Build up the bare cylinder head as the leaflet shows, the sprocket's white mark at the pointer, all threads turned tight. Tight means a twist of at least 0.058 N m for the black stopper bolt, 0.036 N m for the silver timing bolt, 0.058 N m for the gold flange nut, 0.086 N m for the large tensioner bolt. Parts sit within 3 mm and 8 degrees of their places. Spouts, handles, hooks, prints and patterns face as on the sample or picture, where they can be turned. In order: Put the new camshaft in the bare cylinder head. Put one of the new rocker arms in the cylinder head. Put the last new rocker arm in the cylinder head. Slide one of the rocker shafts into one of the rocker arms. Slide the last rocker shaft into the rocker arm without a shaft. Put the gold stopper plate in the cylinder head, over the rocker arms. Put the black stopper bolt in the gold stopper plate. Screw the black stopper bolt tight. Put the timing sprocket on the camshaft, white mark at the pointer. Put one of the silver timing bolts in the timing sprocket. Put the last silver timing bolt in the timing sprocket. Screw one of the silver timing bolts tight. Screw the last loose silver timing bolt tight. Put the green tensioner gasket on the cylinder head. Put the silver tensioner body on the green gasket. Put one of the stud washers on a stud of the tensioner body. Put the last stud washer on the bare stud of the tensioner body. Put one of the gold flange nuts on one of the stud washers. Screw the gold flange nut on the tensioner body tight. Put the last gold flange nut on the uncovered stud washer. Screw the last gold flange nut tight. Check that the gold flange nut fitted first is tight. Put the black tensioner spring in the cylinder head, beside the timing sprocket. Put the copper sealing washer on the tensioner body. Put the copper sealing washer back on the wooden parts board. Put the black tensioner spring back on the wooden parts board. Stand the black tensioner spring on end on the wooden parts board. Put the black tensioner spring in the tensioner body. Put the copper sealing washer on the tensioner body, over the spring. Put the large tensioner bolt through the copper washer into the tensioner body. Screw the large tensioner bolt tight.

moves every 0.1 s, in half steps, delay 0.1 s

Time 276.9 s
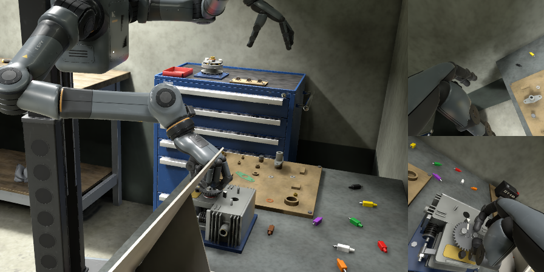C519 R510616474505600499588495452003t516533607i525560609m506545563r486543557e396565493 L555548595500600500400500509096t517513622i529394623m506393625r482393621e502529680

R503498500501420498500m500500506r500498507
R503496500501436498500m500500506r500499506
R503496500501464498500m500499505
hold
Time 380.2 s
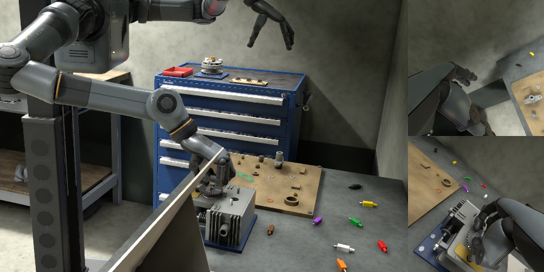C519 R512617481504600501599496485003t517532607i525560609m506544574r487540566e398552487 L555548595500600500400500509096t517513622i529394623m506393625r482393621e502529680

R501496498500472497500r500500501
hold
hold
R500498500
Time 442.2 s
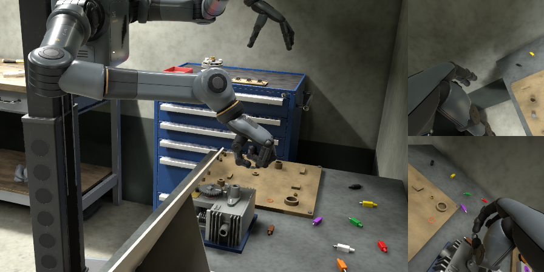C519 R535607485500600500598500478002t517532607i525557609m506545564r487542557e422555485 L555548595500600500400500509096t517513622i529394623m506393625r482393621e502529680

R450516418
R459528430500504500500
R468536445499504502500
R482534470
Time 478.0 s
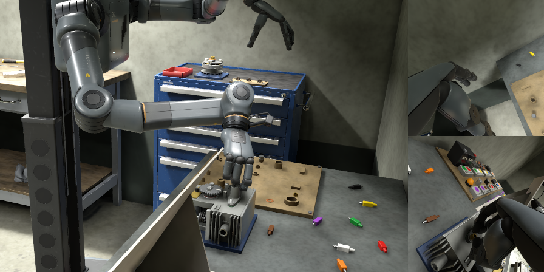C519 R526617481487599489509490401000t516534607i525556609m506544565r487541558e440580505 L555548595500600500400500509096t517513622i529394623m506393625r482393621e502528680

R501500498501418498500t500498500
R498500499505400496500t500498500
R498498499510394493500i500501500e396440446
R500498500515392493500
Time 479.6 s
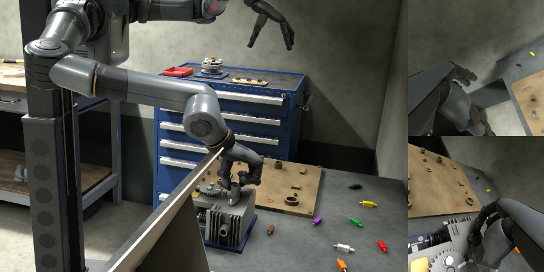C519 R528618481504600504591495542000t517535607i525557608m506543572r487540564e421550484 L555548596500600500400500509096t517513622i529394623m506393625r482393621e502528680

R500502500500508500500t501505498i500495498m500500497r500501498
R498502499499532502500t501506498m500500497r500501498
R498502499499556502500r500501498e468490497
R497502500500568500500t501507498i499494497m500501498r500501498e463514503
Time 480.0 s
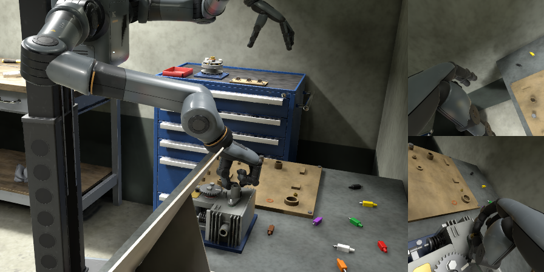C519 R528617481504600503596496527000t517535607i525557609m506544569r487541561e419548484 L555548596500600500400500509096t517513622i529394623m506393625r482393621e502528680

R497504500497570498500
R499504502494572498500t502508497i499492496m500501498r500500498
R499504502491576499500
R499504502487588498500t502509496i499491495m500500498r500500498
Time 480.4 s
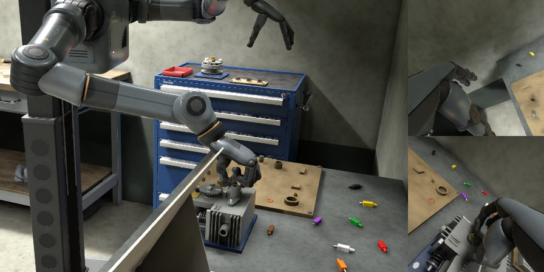C519 R528617480504600497597495475000t516536607i525557609m506545567r487542559e413554485 L555548595500600500400500509096t517513622i529394623m506393625r482393621e502528680

R498504499483600500500
R498504499485606504500
R500504497488606506500t503510495m500500498r500501499
R501504498494606505500
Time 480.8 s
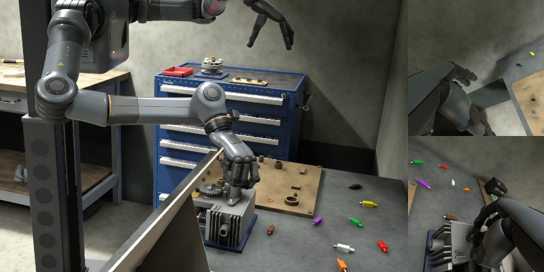C519 R527617480496599486556490418000t515536607i525556608m506545565r487542558e421572494 L555548596500600500400500509096t517513622i529394623m506393625r482393621e502528680

R500502500498592503500t503507497i500495497m500500499
R500502500499554502500t501502499i500499499m500500501r500499500
R501500498t500499500i500501500r500499501
Ri500502500
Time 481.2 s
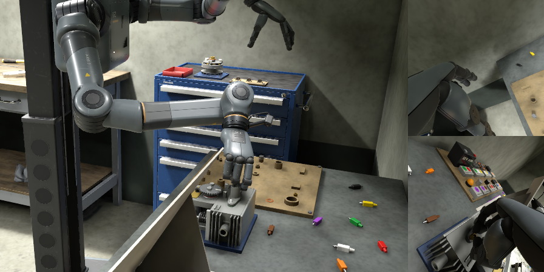C519 R526617481488599489508489401000t515535607i525555608m506545564r486542557e439580504 L555549596500600500400500509096t517513622i529394623m506393625r482393621e502528680

R500498497500486500500t500498500i500503500
R501500498500448500500t500498500i500503500e446480462
R501500498501412498500
R498500499505396496500t501499500
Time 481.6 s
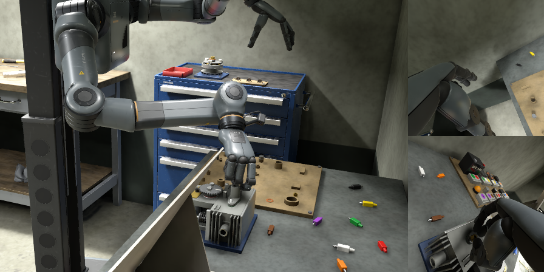C519 R527617480491599486532489406002t515533607i525558608m506545565r487542558e435579501 L556549596500600500400500509096t517513622i529394623m506393625r482393621e502529680

R498498499512394494500t501499500
R500498500516392494500t501500500i500501500m500500502r500500501e416422453
R504498501516398494500i500501501m500499505r500499505
R504498501514412498500t501500500i500501501m500499507r500499505
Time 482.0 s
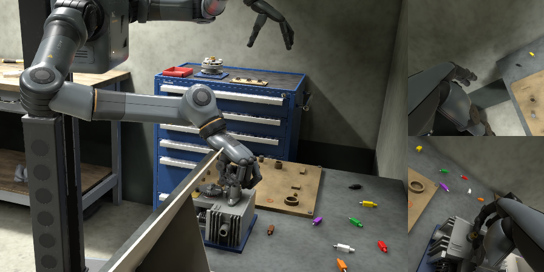C519 R527617480503600492589494455004t516532607i525559608m506545566r487542558e415566490 L555548595500600500400500509096t517513622i529394623m506393625r482393621e502528680

R503498500511426498500m500499507r500499505
R504496498508438499500t501500500m500500505r500499504
R502494497506464499500r500499503
R501496498r500500502
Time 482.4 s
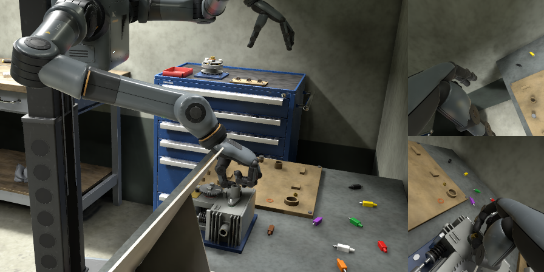C519 R528617480505600501600495504003t517532607i525560609m506543574r487540565e414550484 L555548595500600500400500509096t517513622i529394623m506393625r482393621e502528680

hold
hold
R501502498500472500500t501503500i500497500
R501504498499444502500t500505500i499495500
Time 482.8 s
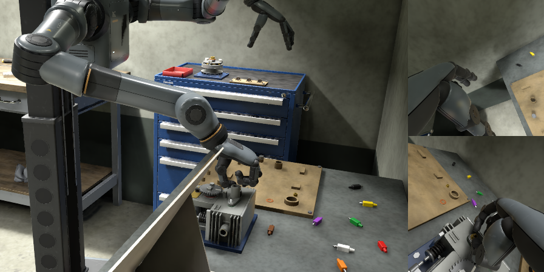C519 R528617481505600503600495508003t517532607i525560609m506544574r487540566e415548484 L555548596500600500400500509096t517513622i529394623m506393625r482393621e502528680

R503500500500438500500
R500502503501460498500t500503500i500501500
Rt501500499i500498499
Rt501504497i499495497m500500498r500500498
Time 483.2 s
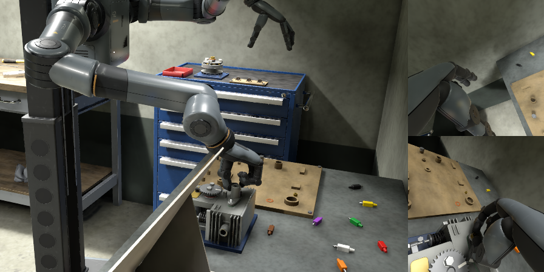C519 R528618481504600504591495542000t517535608i525557609m506544574r487540566e421550484 L555549595500600500400500509096t517513622i529394623m506393625r482393621e502528680

R500500500499508502500t501508496i499491495m500500497r500500497
R500502497499534502500t501508496m500500497r500500497
R498502499500560500500t501509496i499490495m500500497r500500497e466488496
R497502500500570500500t501508497m500500497r500500497e458526507
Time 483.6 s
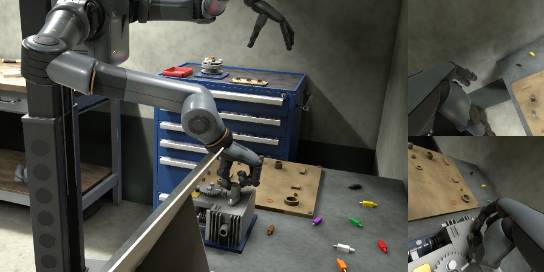C519 R528618480504600503596496526000t517536607i525556609m506544571r487540563e420548484 L555548596500600500400500509096t517513622i529394623m506393625r482393621e502528680

R496502502497572498500m500500497r500500497e461556517
R496502502492572497500t502509496m500500497r500500497
R498504503487576498500m500500497
R499504502483590500500m500500497r500501497e520602548
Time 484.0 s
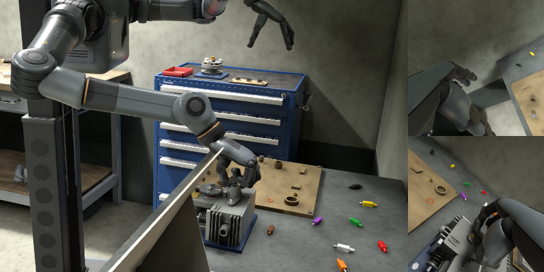C519 R528618480505600497597495474000t517536607i525556609m506544567r487541559e412557486 L555548595500600500400500509096t517513622i529394623m506393625r482393621e502528680

R499502502482602502500
R500502500484608506500m500501498
R500502500488606506500r500501499
R501502498492606504500
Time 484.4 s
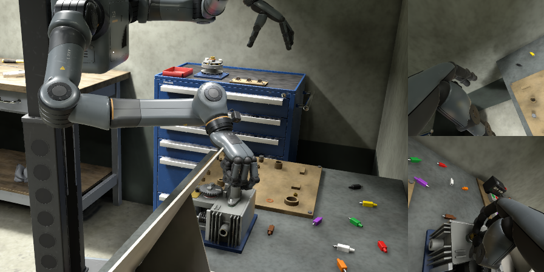C519 R527617480495599485555490417000t517535607i525556609m506544564r487542557e422575496 L555548596500600500400500509096t517513622i529394623m506393625r482393621e502528680

R501502498496590502500t502506498i500495497
R501500498499550502500t501502500i500499500r500499500
Rt501500500i500501500
R500498497t501499500i500503500
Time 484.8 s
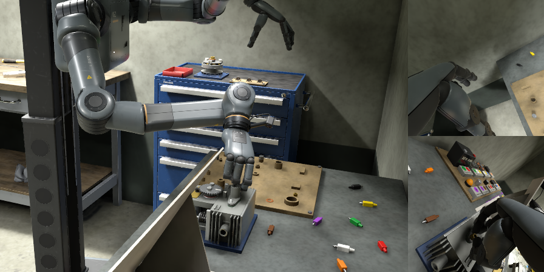C519 R526617481486598487508488401000t515534608i525555609m506545564r487542557e440582507 L555548596500600500400500509096t517513622i529394623m506393625r482393621e502528680

R500498497500482500500t501498499i500504500
R501500498500442500500t501498499e441482458
R501502498503410500500t500498499i500502500
R498500499508396496500t500498500
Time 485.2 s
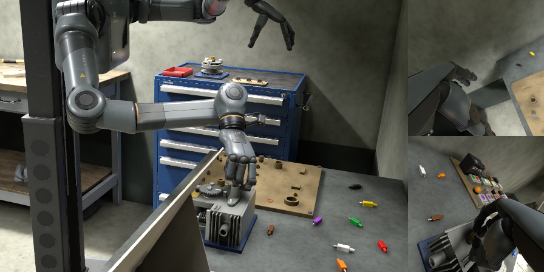C519 R527617480489598484534489407003t516532607i525559609m506545564r487541557e435581503 L556549596500600500400500509096t517513622i529394623m506393625r482393621e502528680

R498498499513394492500t500499500e395442448
R500500500517394493500i500501500m500499502r500500501
R502500501520400497500t501501501m500499505r500499505
R504498501517414497500i500501500m500500506r500499505
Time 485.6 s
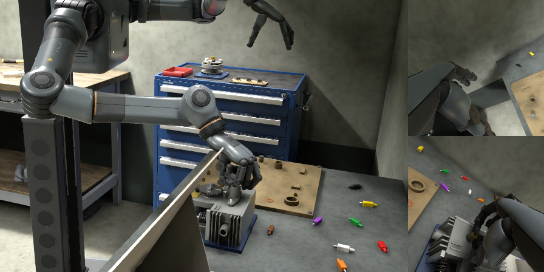C519 R527618480503600492590494456005t516531607i525560609m506544565r487541557e415569492 L555548595500600500400500509096t517513622i529394623m506393625r482393621e502528680

R506496499513426499500m500500506r500499506
R502498497509430501500t500504500i499495500m500500506r500500506
R502498497504428501500t500505500
R503498500503426500500i499495500
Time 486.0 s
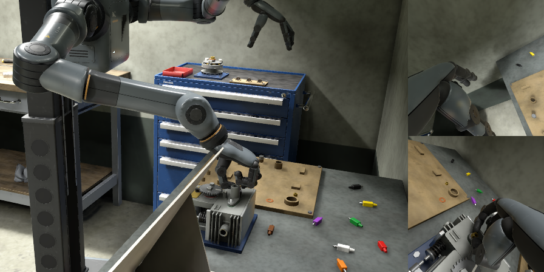C519 R528618480504600502599496510001t517533608i525558609m506544573r487540565e414553485 L555548595500600500400500509096t517513622i529394623m506393625r482393621e502528680

R502500501501442498500t500501500i500501499m500500501
R500500503t501501498i500496497
Rt501506497i499493496m500500497r500500497
Rt501508496i499490495
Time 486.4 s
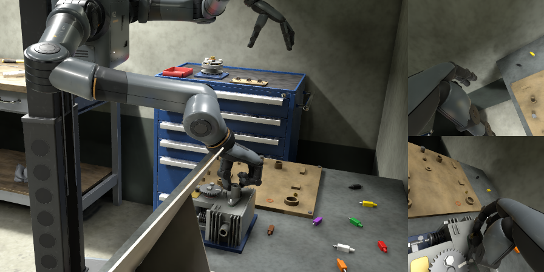C519 R528618481504600503591495542000t517535607i525557609m506544575r487540566e421552485 L555548595500600500400500509096t517513622i529394623m506393625r482393621e502528680

R500500500502502501500m500500497r500500497
Rt501509496i499490495m500500497r500500497
R498500499500518500500m500500497r500500497
R497502498500548500500m500500497r500500497e469488495
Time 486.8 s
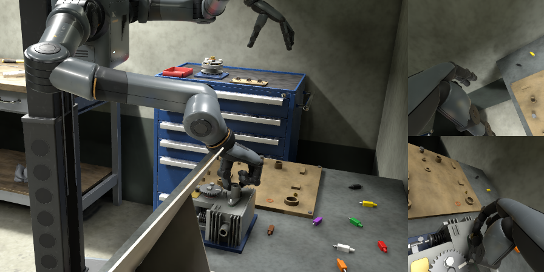C519 R528618481503600504592495539000t517535607i525556609m506544570r487540562e421552485 L555548596500600500400500509096t517513622i529394623m506393625r482393621e502528680

R497502498500570500500t502510495m500500497r500500497e459510503
R496502499497576498500e462538512
R496502502492574497500m500500497r500501498
R497502500490576497500
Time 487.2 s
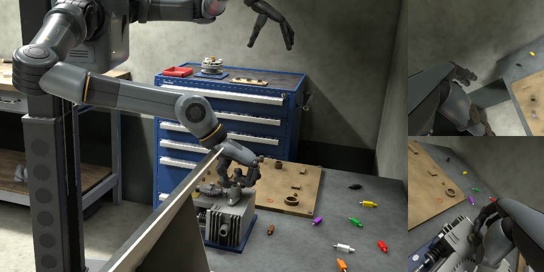C519 R528618480505600500600495492000t516535607i525556609m506544567r487540559e414554485 L555548596500600500400500509096t517513622i529394623m506393625r482393621e502528680

R497504500486588500500
R497502500482600502500m500501498r500501499
R500502500482606505500
R498502499485606507500
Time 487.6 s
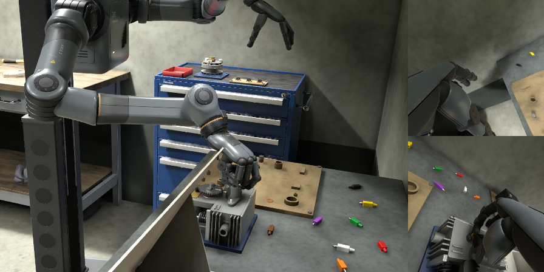C519 R527618480499599487573491432000t517535607i525556609m506545564r487542557e416571493 L555548596500600500400500509096t517513622i529394623m506393625r482393621e502528680

R500502497491606506500
R500502497496600502500t501507497i499493496e606528558
R500500500497562500500t501503499i500498499
R500500497t501500500i500501500
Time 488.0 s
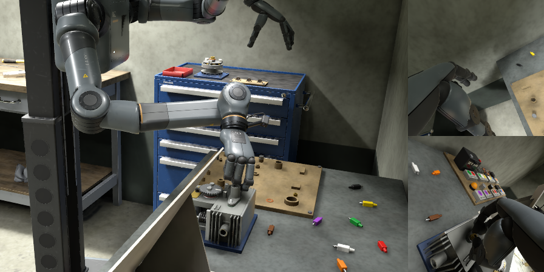C519 R526617481486598487511488401000t516534607i525555609m506545563r487542557e438581505 L555548596500600500400500509096t517513622i529394623m506393625r482393621e502528680

R500498497500502500500t501499500i500502500
R500498497500492500500t501498500i500503500
R501498498500456500500t500498500i500504500
R501500498502418501500
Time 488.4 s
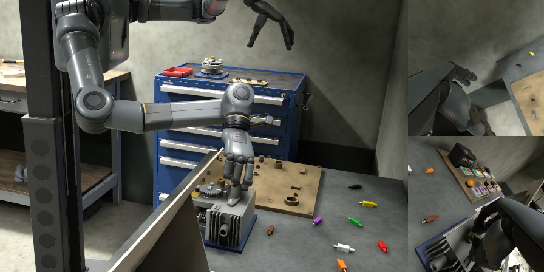C519 R526617480487598486514488402003t516532608i525558609m506545563r487542557e440581506 L555548595500600500400500509096t517513622i529394623m506393625r482393621e502528680

R498500499505398496500t500498499e391460440
R498500499513394492500t500499500
R500500500517394493500t501501500i500501500m500499504r500499503
R502498501519394494500m500498507r500499505
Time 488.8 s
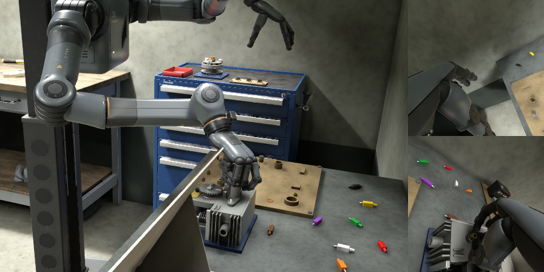C519 R527618480499599487576492435005t516530607i525560609m506545563r487542557e420574495 L555548595500600500400500509096t517513622i529394623m506393625r482393621e502528680

R503496502517406497500m500498507r500499505
R504496501513422499500m500500506r500499506
R504496498512434501500m500501505
R502496497508460499500r500500503
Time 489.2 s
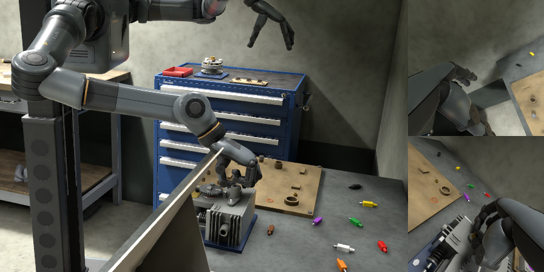C519 R528618480504600499600496493003t517532607i525561609m506543572r487540564e412558487 L555548595500600500400500509096t517513622i529394623m506393625r482393621e502528680

R501496498504484498500
Rr500500501
hold
R501498498500496500500t500502500i500497500
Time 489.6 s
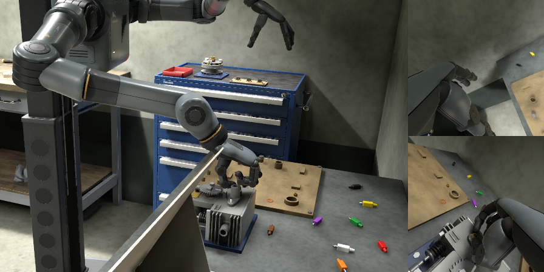C519 R528617481505600503600495506004t517532607i525561609m506544575r487540566e414552485 L555548596500600500400500509096t517513622i529394623m506393625r482393621e502528680

R501502498499472502500t500505500i499495500
R501504498499444502500i499495500
R503500500500438500500i499495499
R500502503501462498500t500499500i500498499
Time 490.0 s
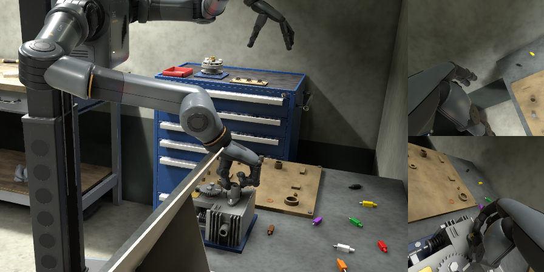C519 R528618480504600503595496532000t517535607i525557610m506544575r487540566e418551484 L555548596500600500400500509096t517513622i529394623m506393625r482393621e502528680

Rt501502498i500496497m500500499r500500499
Rm500500497r500500498
R497502500499512502500t501504498i500496498r500500497
R497504498499540502500t501504499m500500497
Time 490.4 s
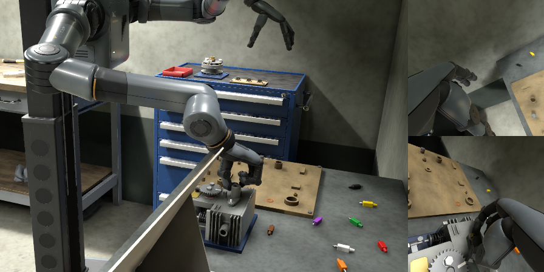C519 R528618481504600504591495541000t517535607i525556609m506544573r487540565e421553485 L555548596500600500400500509096t517513622i529394623m506393625r482393621e502528680

R496504499500564500500i500495498m500500498r500500498e461498500
R494504501498574499500e460526508
R496504502494574498500t501504498m500500498r500501498
R498504503490574497500
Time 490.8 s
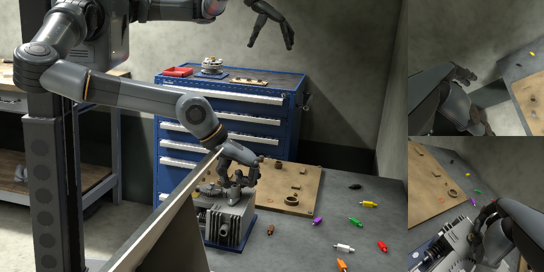C519 R528618480504600500600496496000t517536607i525556609m506544570r487540563e414553485 L555548596500600500400500509096t517513622i529394623m506393625r482393621e502528680

R498504503485580497500t501505498i499494497m500500497r500501498
R499504502480594501500
R499504502480604503500t502507498i500493497m500500498r500500498
R500504500481608506500
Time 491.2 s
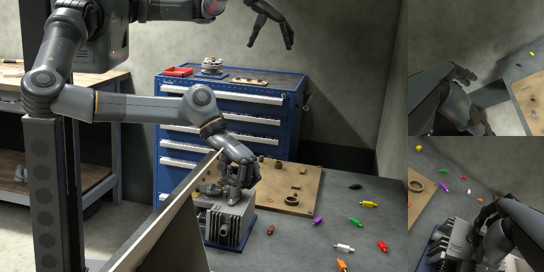C519 R527617480500599487579492439000t517535607i525556609m506544567r487542560e415568492 L555548596500600500400500509096t517513622i529394623m506393625r482393621e502528680

R501504498485608507500t502508497i499492496m500501498r500501498
R501504498494606505500t502509496r500501498
R501502498499580502500t501505498i500497498m500500499r500500499
Rt501500500i500501500m500499501r500499501
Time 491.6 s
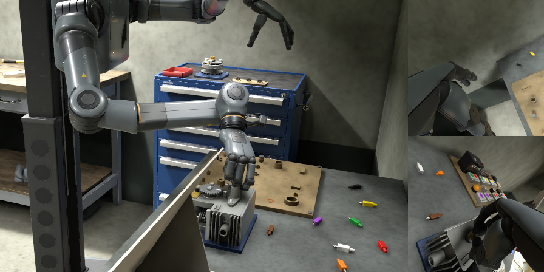C519 R526617481484598486516488402000t516535607i525555609m506545565r487542558e437581504 L555548596500600500400500509096t517513622i529394623m506393625r482393621e502528680

R501500498498508499500t501499500i500502500
R500498497498500499500t501498500i500503500
R501498498498472499500t501498500i500503501e472490478
R501500498500430500500i500503500
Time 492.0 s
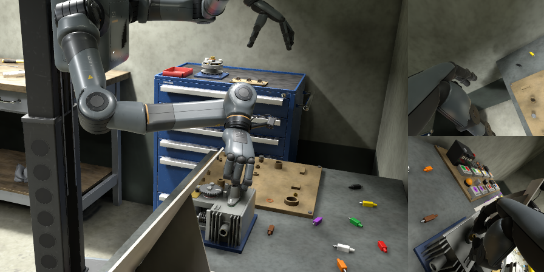C519 R526617480484598486510488401001t516533608i525557609m506544566r487541559e442582507 L555548595500600500400500509096t517513622i529394623m506393625r482393621e502528680

R500500497504404498500t501498500
R498500499510396493500e388452440
R498500499516394492500
R502500501522392493500t500500499i500501500m500500501r500500501
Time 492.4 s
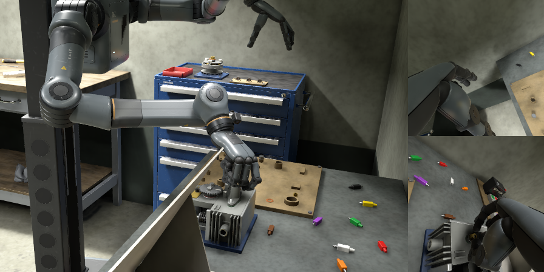C519 R527618480497599484570491429004t517531607i525559609m506544566r487541559e423575496 L555548595500600500400500509096t517513622i529394623m506393625r482393621e502528680

R504496501521402495500t500501500m500500505r500499504
R504494501517418497500m500500505r500499505
R504496498513426499500m500500507r500499506
R502498497509430501500t500505500i499495500
